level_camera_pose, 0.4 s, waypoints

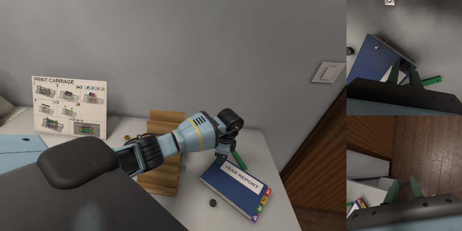R 471 524 -10, 37 87 33, 17 29 -94, 30. L 197 569 420, 0 100 -2, 35 2 94, 24. Base. Head 40 38. Camera 619, 0 62 78, 100 0 0
R618631248537587533517529406030 L549642355500600498535502594024 B500500500 E500500

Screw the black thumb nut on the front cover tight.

L550642355500600498595500532000
